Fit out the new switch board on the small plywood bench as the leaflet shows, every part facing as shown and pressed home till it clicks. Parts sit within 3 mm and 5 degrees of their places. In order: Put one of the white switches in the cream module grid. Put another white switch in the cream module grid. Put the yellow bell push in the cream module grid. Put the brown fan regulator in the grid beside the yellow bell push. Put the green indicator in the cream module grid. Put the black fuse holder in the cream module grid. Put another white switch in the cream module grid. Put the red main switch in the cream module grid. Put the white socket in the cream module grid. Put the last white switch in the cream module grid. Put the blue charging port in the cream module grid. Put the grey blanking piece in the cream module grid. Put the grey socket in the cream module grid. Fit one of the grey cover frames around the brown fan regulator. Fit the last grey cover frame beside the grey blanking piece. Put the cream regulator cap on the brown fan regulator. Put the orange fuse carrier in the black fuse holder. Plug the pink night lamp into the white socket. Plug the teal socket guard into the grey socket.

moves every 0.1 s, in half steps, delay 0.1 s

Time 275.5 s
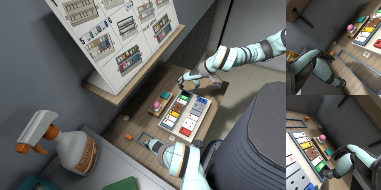C552 R537638358499600500406499535044t513511604i518568605m504567605e617619384 L498642290500600501578500437065t513499605i518423606m504422605e533597201

R569500567500468498500 L503510515498440500500
R569500567498468500500 L503512515498442500500
R569498567498466500500 L503512515498442502500
R569500567500466498500 L505510515498440502500
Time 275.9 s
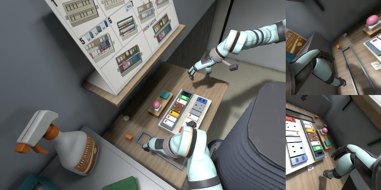C552 R551638372499600500400499510044t513511604i518568605m504567605e637611401 L498645293500600501598500478065t513499605i518423606m504422605e539613214

R564500562500470498500 L505510515498440500500
R556498552498474500500 L503512515498442500500
R545498542498478500500 L502512514498442502500e548538596
R533498532500484500500 L504512513500440502500e546528597
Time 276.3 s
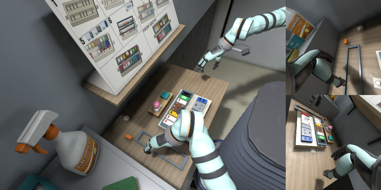C552 R564638385499600500401499488044t513511604i518568605m504567605e655597412 L499648296500600501597499523065t513499605i518422606m504422605e550626234

R521498520500490500500 L504512513500440500500e545518599
R512498510 L502512514498442500500e542508599
R506498503500498498500 L502510514498448500500e533500589
L504508511498454500500e520494571
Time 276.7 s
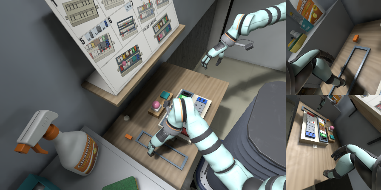C552 R568638389499600500402499481044t513511604i518568605m504567605e661590414 L499651299500600501577499563065t513499605i518422606m504422605e560630255

R500498498500500500500 L503506509498462502500e507492550
L501504506500472502500e500494535
L502502502500482500500
L502500500500490500500
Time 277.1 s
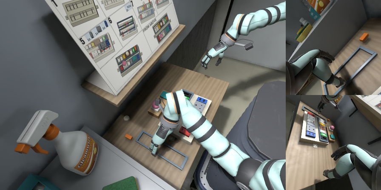C552 R568638390500600500402500481044t513511604i518568605m504567605e661590414 L499653301500600500558500581065t513499605i518422606m504422605e562629267

Le494498501
hold
hold
hold
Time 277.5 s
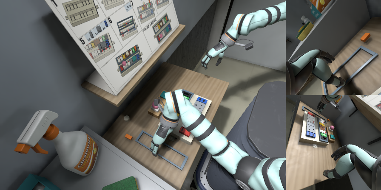C552 R568638390500600500402500481044t513511604i518568605m504567605e661590414 L499653301500600500556500583065t513499605i518422606m504422605e562629268

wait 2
L498498498
R499496496 L497498495
R499496494
L499498496
hold
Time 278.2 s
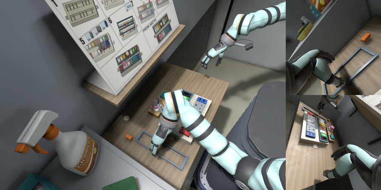C552 R568638389500600500402500481044t513511604i518568605m504567605e661591414 L499653301500600500556500583065t513499605i518422606m504422605e562629268

hold
L500504498
L500514498
L501520496
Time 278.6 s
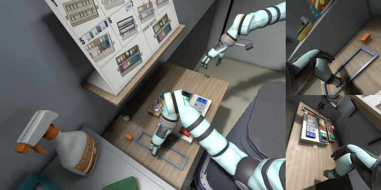C552 R568638389500600500402500481044t513511604i518568605m504567605e661591414 L499653301500600500556500583065t513499605i518422606m504422605e562629268

L501524496
L501528496
L501528496
L500526498e501500496
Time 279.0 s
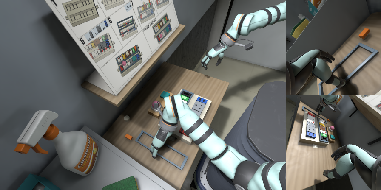C552 R568638389500600500402500481044t513511604i518568605m504567605e661591414 L499659301500600500556501583065t513499605i518422606m504422605e561629265

L500520498e502500500
L500514498e498500498
L500510498e495500495
Le496500497
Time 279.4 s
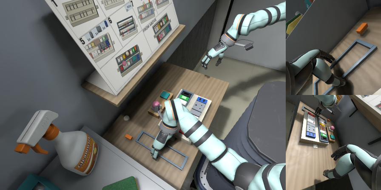C552 R568638389500600500402500481044t513511604i518568605m504567605e661591414 L499664301500600500556500583065t513499605i518422606m504422605e561629264

hold
hold
Lt500496500i500504500m500505500
hold
Lt500496500i500504500m500505500
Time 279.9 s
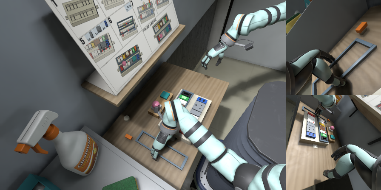C552 R568638389500600500402500481044t513511604i518568605m504567605e661591414 L499665301500600500556500583063t513499605i518423606m504423605e560629264

Lt500496500i500504500m500505500
Lt500501500i500504500m500505500
Lt500497500i500501500m500501500
Lt500487500i500505500m500502499
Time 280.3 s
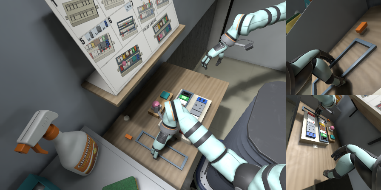C552 R568638389500600500402500481044t513511604i518568605m504567605e661591414 L499665301500600500556500583057t513498605i518428606m504428606e560629264

Lt501478499i499509500m500504499
Lt501478498i499512499m500507499
Lt501479498i499514499m500509499
Li500514499
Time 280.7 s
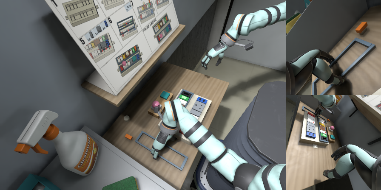C552 R568638389500600500402500481044t513511604i518568605m504567605e661591414 L499665301500600500556500583054t513494605i517428606m504427605e560629264

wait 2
L501482496
L500464498
L502448498e502498514
L504438501500502498500e496496511
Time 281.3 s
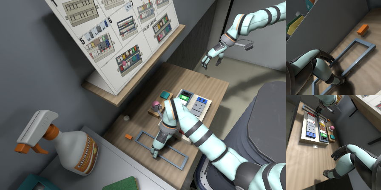C552 R568638389500600500402500481044t513511604i518568605m504567605e661591414 L499662301500600500556500583054t513494605i518428606m504427605e561629265

L516438513500518498500e496498501
L532448526500538500500
L545470534500550500500
L550490539500554498500e511508473
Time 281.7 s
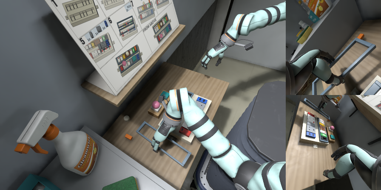C552 R568638389500600500402500481044t513511604i518568605m504567605e661590414 L502649304500600500568500574054t513494605i518428606m504427605e561629265

L552498542499558496500
L552498542499558496500
L552498542499558494500
L552500542499558494500e466494474
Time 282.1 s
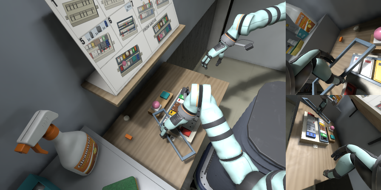C552 R568638389500600500402500481044t513511604i518568605m504567605e661591414 L513648313501600499592499539054t513494605i518428606m504428605e561630258

L552500542499558492500e457492478
L552500542498558489500e457490488
L550498541498558489500e456488496
L550498541500556490500e453484500
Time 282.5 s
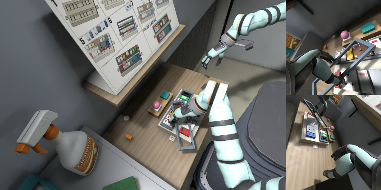C552 R568638389500600500402500481044t513511604i518568605m504567605e661591414 L525648323505600495600495496054t513494605i518428606m504428605e554629254

L546498539500552490500e455482504
L539498533500546490500e458482507
L532498526500536490500e466486508
L525498519499528492500
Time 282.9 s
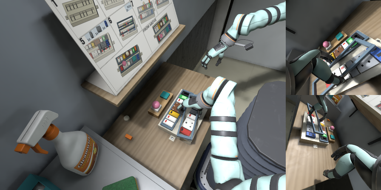C552 R568638389500600500402500481044t513511604i518568605m504567605e661590414 L535648332509599491590488458054t513494605i518428606m504428605e544626255

L516498511501518494500
L509498506501510496500
L504502503
L500506498
